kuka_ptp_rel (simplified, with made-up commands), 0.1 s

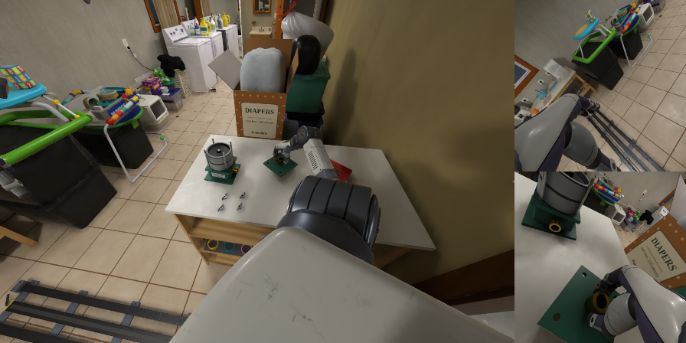R joints -14 36 56 89 53 -76 -31, 328 -682 78, 1 0 -100, 97 -25 1, 24, tips 15 25 124, 24 66 125, 6 63 125, -10 42 56, -22 41 51. L joints 93 12 -67 83 55 -98 61, 625 -6 405, 0 0 -100, -100 0 0, 96, tips 15 12 123, 21 -106 124, 4 -106 125, -13 -107 122, -28 -104 102. Torso joints 788. Base. Head -58 46. Camera 92 -70 661, 37 -59 -72, -85 -52 0

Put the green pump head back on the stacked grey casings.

R: PTP_REL {A1 1.14, A2 1.57, A3 -1.35, A4 1.32, A5 0.59, A6 -1.71, A7 1.40}
R: GRIP(9.2)
R: SET_ring({ring_x 0.8, ring_y 1.4, ring_z -0.3})
L: PTP_REL {A1 0.07, A2 0.03, A3 0.05, A4 0.11, A5 0.04, A6 -0.10, A7 0.05}
